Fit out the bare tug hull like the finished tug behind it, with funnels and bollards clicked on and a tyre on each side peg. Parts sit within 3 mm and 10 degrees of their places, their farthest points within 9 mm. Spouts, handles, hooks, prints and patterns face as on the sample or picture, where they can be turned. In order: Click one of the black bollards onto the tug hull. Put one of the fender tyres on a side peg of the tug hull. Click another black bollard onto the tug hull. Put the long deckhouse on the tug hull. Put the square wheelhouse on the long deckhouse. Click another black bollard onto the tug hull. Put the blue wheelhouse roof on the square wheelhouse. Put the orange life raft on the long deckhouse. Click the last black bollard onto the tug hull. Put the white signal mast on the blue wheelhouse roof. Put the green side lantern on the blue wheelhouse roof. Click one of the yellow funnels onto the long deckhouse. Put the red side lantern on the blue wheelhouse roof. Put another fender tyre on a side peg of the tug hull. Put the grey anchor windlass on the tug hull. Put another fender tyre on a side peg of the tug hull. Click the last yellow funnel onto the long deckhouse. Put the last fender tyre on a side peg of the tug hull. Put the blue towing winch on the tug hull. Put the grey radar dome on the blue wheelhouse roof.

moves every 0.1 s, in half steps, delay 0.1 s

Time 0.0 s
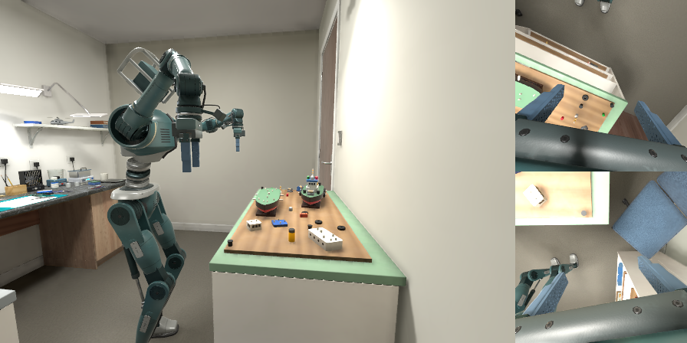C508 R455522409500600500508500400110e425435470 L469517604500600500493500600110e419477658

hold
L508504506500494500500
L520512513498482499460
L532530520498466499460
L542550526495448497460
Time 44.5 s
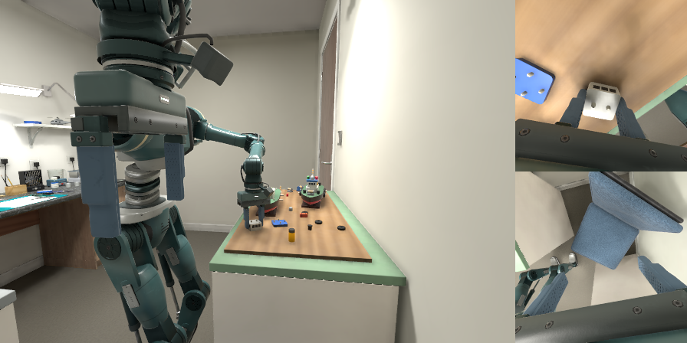C508 R470522311500600500487500401110e453434376 L496579454501600500409501459044e495506526

L500500500500500500490
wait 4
L501478502
L502452508
L510430528500506500500
L514424552501514502500
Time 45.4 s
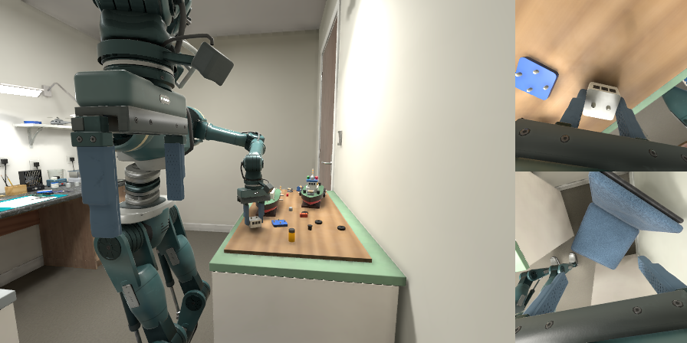C508 R470522311500600500487500401110e453434376 L496573455501600500409501460044e496501530

L520428575501522502500
L524440591500528500500e484452589
L529450600500534500500
L528460604502536499500
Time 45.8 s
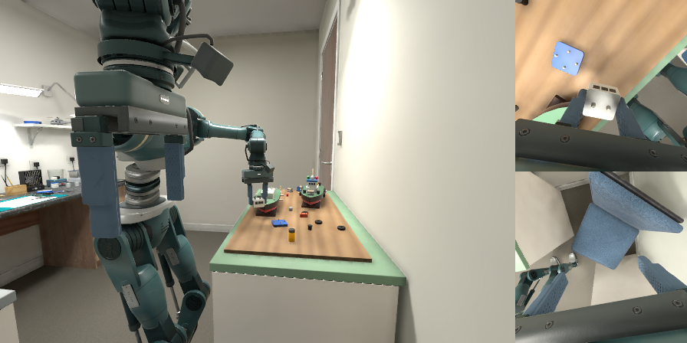C508 R470522311500600500487500401110e453434376 L501558472501600499403500476044e493492548

L528466606502534499500
L528470606500534500500
L530474604501532502500
L528484598502526501500
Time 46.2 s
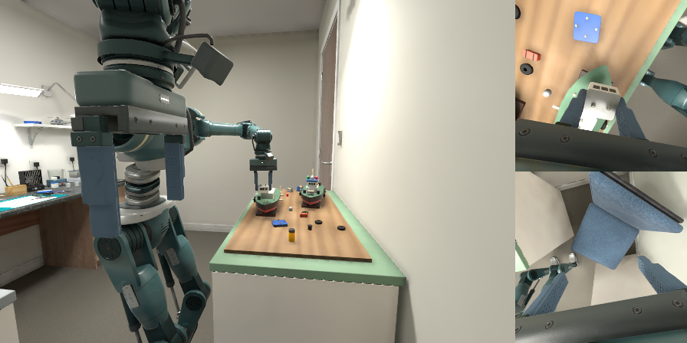C508 R470522311500600500487500401110e453434376 L507551494501600499400501501044e482488567

L521504573502518499500
L512522546500512500500
L506520521
L502508508
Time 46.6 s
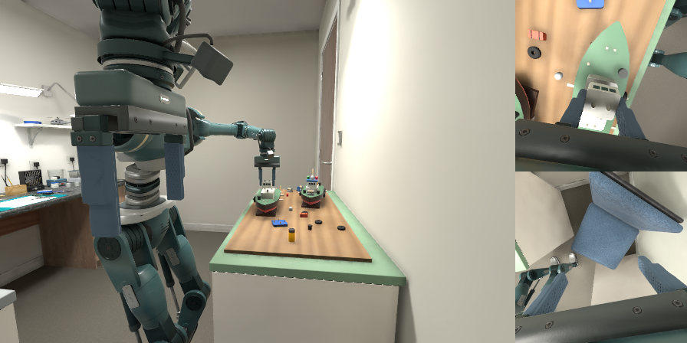C508 R470522311500600500487500401110e453434376 L510553508500600500401500513044e477489574

hold
hold
L499504498
L499510496
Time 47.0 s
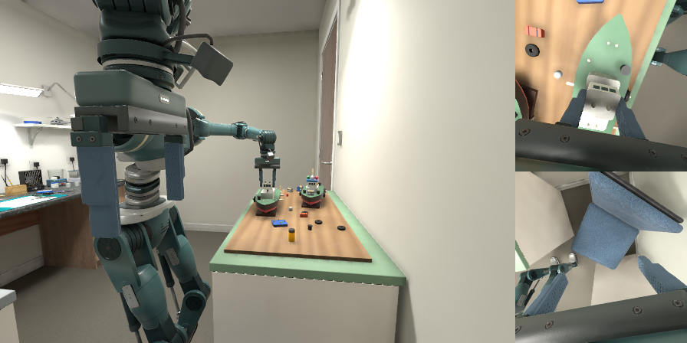C508 R470522311500600500487500401110e453434377 L511553508500600500401500513044e476489574

L499514498
L500518500
L498520501
L496522501
